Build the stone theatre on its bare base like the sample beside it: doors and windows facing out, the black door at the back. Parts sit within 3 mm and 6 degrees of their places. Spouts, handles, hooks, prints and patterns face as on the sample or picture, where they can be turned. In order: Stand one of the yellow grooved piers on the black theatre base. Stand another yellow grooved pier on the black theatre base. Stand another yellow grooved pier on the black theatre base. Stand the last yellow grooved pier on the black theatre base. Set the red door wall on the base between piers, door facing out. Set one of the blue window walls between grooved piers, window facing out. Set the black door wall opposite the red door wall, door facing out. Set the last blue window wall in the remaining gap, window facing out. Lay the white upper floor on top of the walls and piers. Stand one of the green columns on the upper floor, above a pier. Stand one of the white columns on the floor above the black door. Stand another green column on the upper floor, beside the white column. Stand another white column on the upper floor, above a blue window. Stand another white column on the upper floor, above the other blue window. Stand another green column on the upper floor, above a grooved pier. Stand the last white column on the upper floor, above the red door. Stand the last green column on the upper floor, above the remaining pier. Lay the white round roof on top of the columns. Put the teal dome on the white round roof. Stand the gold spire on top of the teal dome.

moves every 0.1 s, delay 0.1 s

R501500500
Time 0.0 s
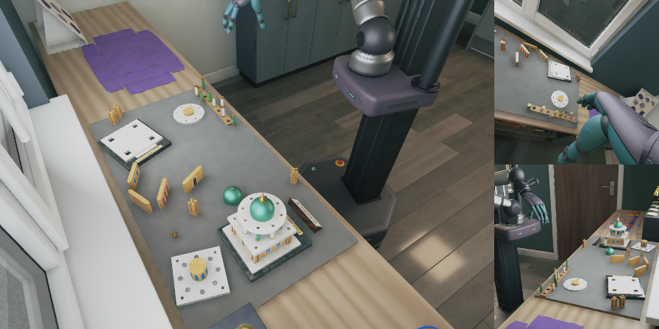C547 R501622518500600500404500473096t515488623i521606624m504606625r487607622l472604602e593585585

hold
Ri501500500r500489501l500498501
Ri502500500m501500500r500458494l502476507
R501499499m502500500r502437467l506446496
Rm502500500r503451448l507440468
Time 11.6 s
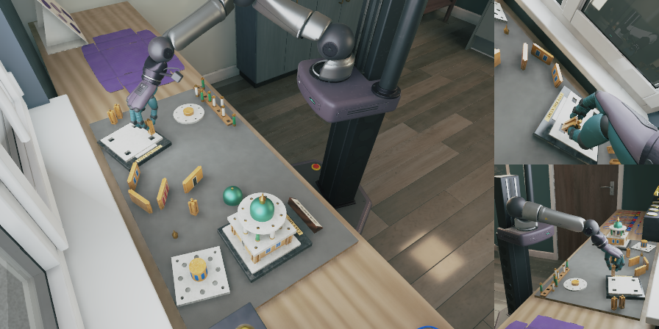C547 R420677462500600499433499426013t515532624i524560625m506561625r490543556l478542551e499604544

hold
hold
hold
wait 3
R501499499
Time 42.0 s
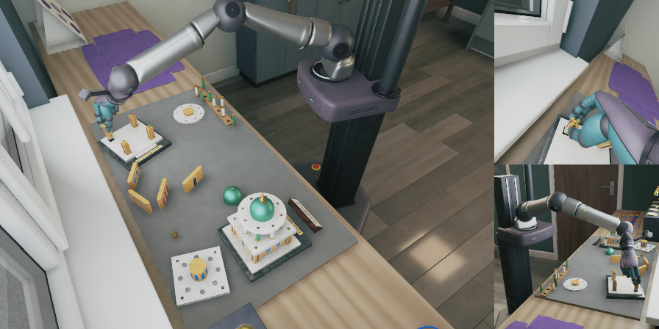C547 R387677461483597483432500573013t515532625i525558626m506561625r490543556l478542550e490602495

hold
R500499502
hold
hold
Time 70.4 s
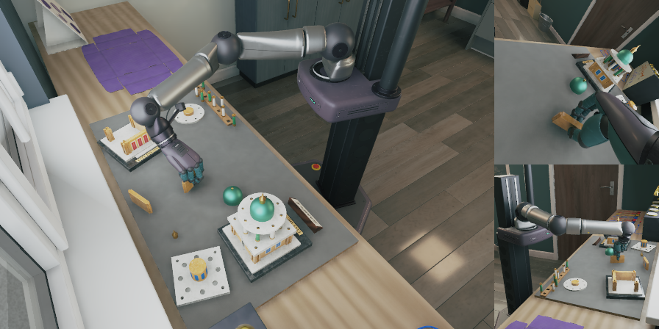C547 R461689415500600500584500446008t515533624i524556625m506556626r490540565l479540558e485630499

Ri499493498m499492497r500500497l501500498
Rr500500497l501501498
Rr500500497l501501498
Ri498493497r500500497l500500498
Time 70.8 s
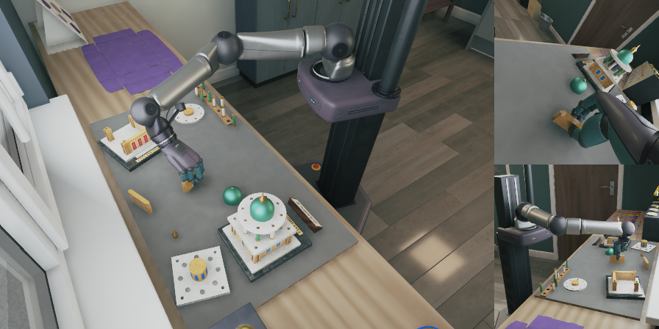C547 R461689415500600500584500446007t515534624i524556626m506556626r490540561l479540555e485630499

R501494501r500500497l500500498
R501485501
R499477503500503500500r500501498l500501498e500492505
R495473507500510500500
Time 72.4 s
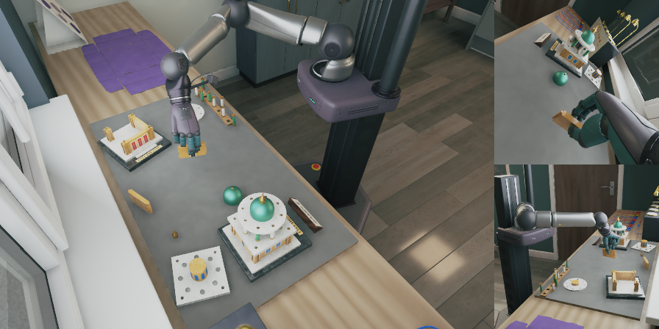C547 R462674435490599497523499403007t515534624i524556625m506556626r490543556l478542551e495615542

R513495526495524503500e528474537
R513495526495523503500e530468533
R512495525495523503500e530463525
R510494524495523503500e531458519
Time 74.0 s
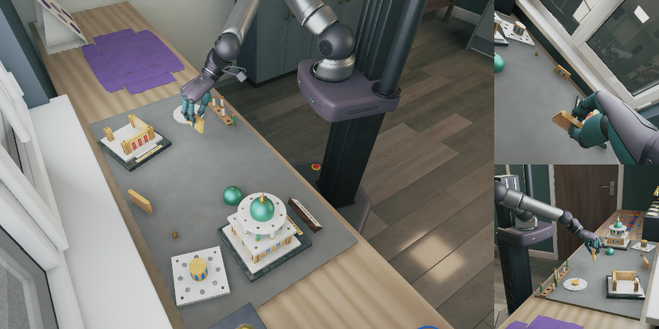C547 R458669461480598493427480435007t515534624i524556625m506556626r490543556l478542551e518588559

R466494506497524496500
R464494505498524495500
R461495504498523495500
R459495503498523495500e479504477
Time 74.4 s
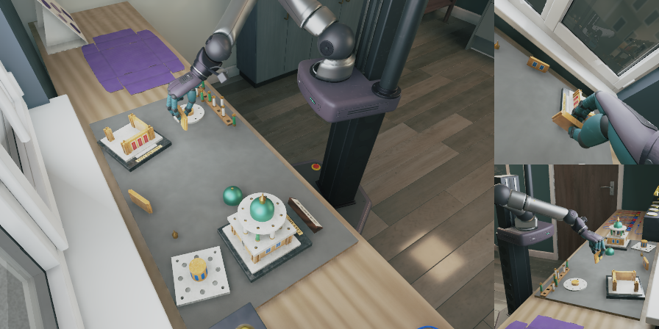C547 R446667463484599495411483458007t515534624i524556625m506556626r490543556l478542551e512589554

R458494503499524496500e478505475
R457494502499524495500
R457494502499524495500
R456494502500523495500
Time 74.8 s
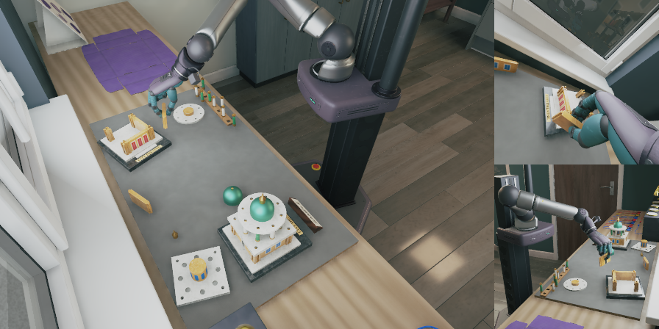C547 R429665464489599497401489488007t515534624i524556625m506556626r490543556l478542551e505591545

R456495502500523496500e477509466
R457495502500524496500e477511464
R459496503500524496500e478512462
R460495504501524497500e479513460
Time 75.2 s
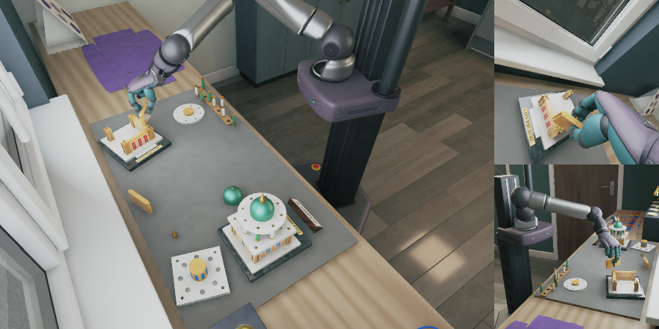C547 R416664464494600499401494512007t515534624i524556625m506556626r490543556l478542551e497594533

R463496504501524497500
R465497506501524498500
R468498507501524498500
R471499509501524499500
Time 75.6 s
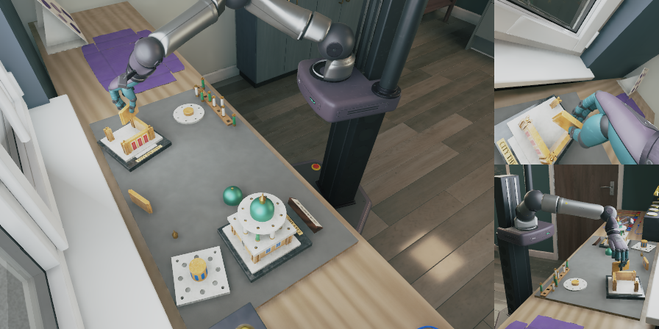C547 R404664466498600501408498539007t515534624i524556625m506556626r490543556l478542551e492599519

R476502509501522499500
R482507509501520500500
R488510508501515500500
R494512505500509501500e495516487
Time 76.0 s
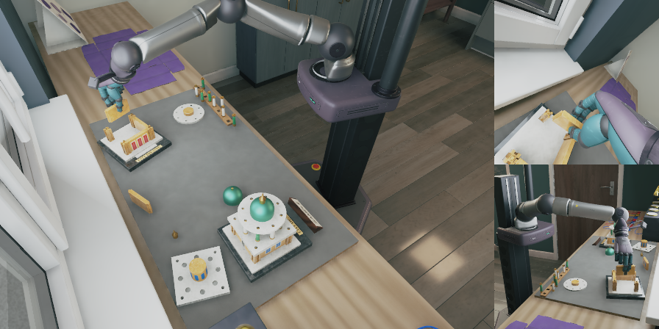C547 R395665469500600502421499561007t515534624i524556625m506556626r490543556l478542551e488604507

R498509503
R500506501
hold
hold
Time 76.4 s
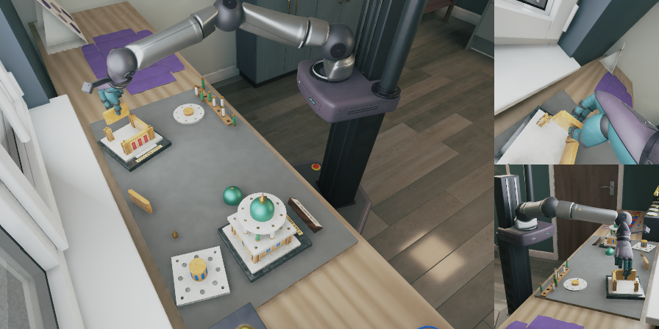C547 R394668470499600502424498565007t515534624i524556625m506556626r490543556l478542551e488607507

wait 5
R501500501
R501502500501499500500
R501505500502499500500
R502506499503499500500
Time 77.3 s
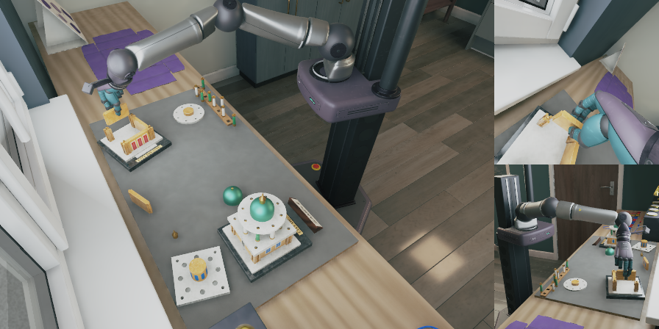C547 R394669470499600502424498565007t515534624i524556625m506556626r490543556l478542551e488607506

R502506500502499500500
R501506500
R501506501
R501506501
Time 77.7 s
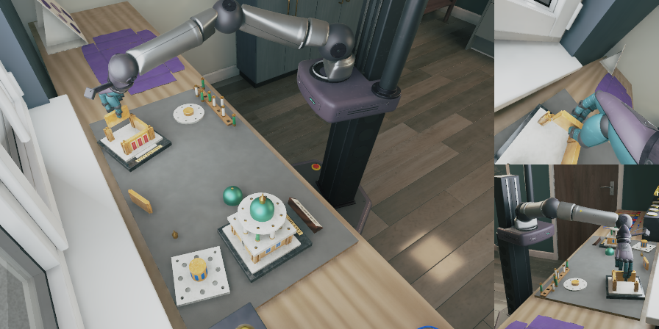C547 R394672469499600505423496564007t515534624i524556625m506556626r490543556l478542551e487608506

R501506501
R501506501
R501506500
R501506500
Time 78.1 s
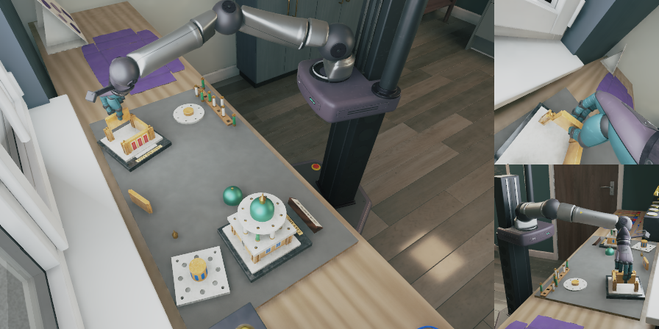C547 R394674469499600505423496564007t515534624i524556625m506556626r490543556l478542551e487609506

R501506500
R501506501
R501507501
R501507501
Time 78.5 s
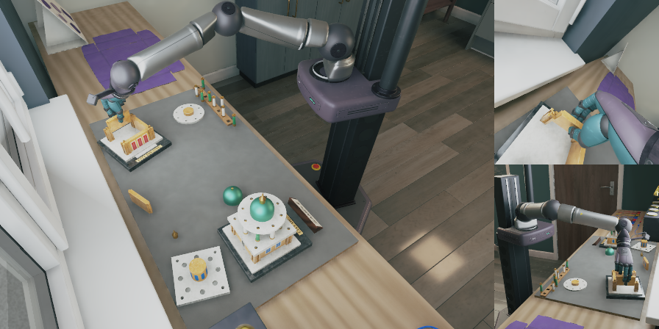C547 R394676469499600505423496564007t515534624i524556625m506556626r490543556l478542551e487610506

R501507500
R501506500i499494498m500492496
R501506500
R501506501
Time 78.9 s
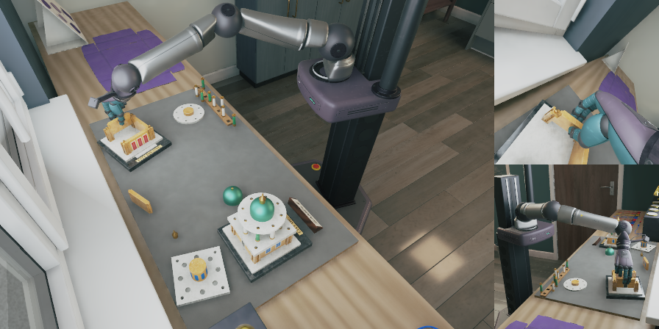C547 R394679469499600505423496564007t515534624i524556625m506556626r490543556l478542551e487612505

R501506501
R501506501
R501506500
R501506500
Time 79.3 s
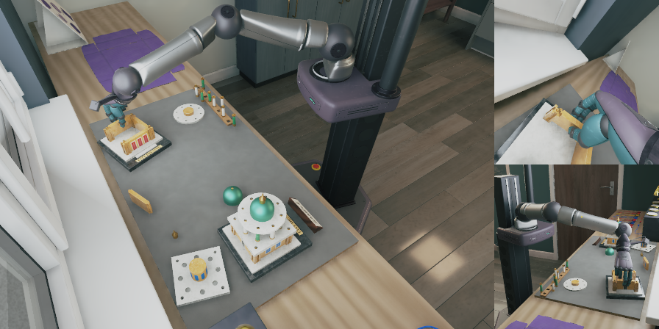C547 R394682469499600505423496564007t515534624i524556625m506556626r490543556l478542551e486613505

hold
hold
hold
Rt500511497i499496499m500494497
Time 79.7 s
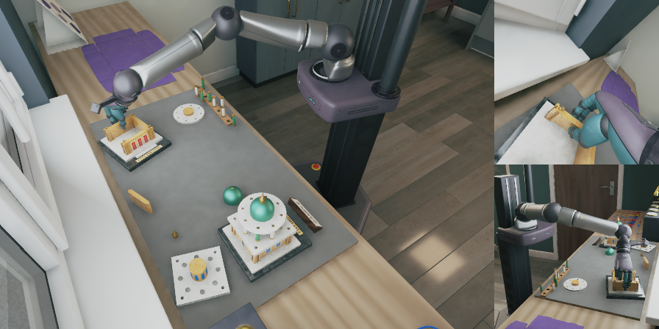C547 R394683469499600505423496564007t515534624i524556625m506556626r490543556l478542551e486613505

Rt500504499i500498499m500498499
R501500501500499500500t500499500i500501500m500501500
R501498501t500497500i500503500m500503500e499503501
R501487501t500495500i500505500m500505500e500498502
R502475499t500490500i500511500m500513499r500498504l500498504e501493501
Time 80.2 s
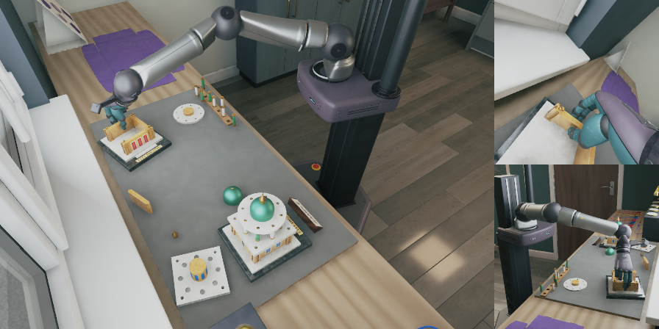C547 R394683469499600505423496563012t515531624i524559625m506558626r490543556l478542551e486613506

R505469491500495500500t500494500i500509500m500510499r500499504l500499503
R510471481501489500500t500498500r500498507l501498505
R514479472501483501500m500501500l500500503
R516487466501479501500r500500503l500500503
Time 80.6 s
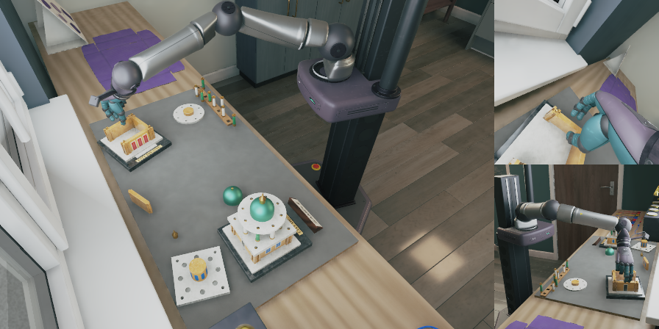C547 R396673464498600505417496555029t515525624i524568625m506569625r490540563l478540556e488607507

R518493464501478501500r500500502l500500502
R518496462501477500500r500500502e502494503
R518498462501477500500e501497503
R517499462501477500500r500500501l500500501e500499500
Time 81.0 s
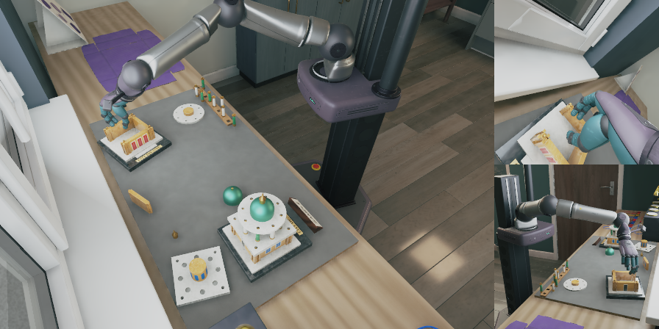C547 R401671453497600506406495535028t515525624i524568625m506569625r490540565l478540558e489604508

R517500463501477501500r500500501e500499500
R518500463502477501500e500499498
R518500463502477501500l501499501e500500497
R518499462502477500500e499502494
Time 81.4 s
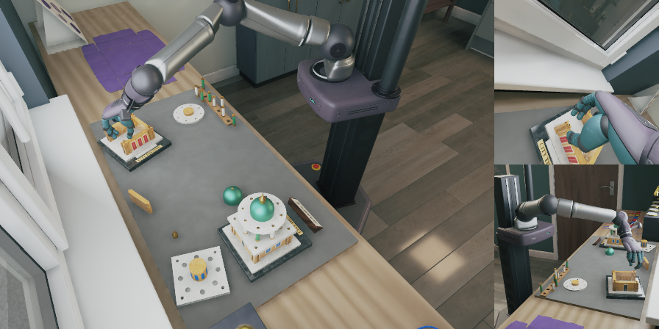C547 R407672440494600507401494508028t515525624i524568625m506569625r490540566l478540559e489603508

R518500462502477500500
R518500462502477500500
R518500463502477500500
R518500463502477500500
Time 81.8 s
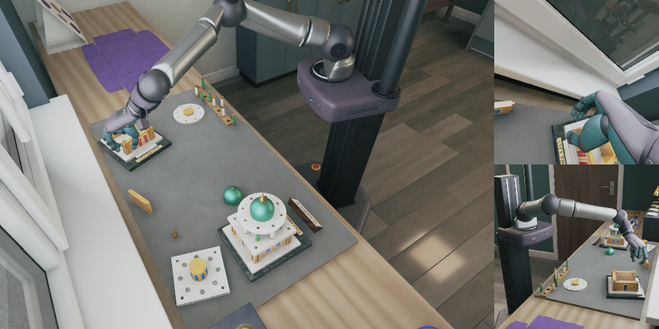C547 R413672427492599508402494481028t515525624i524568625m506569625r490540566l479539560e489604505

R518500463502477500500e497508490
R518500462502477500500e497510489
R517500463503477500500e497512487
R517501463503477500500
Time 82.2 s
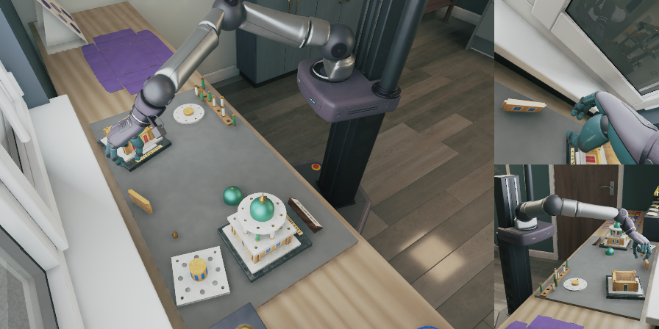C547 R418672414490599509411495456028t515525624i524568625m506569625r490540566l479539560e488606502

R517502463503477500500
R518505463503477500500
R518510464503477499500
R517515466503479499500e498521480
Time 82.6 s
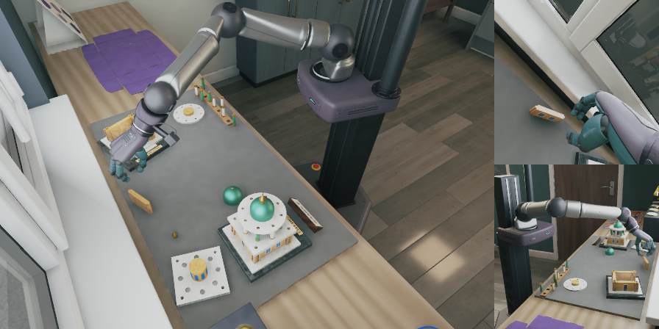C547 R424673402488599510426497433028t515525624i524568625m506569625r490540566l479539560e487610496

R513520473502483500500e497524482
R509523482501489500500
R505517492501494500500
R502509498
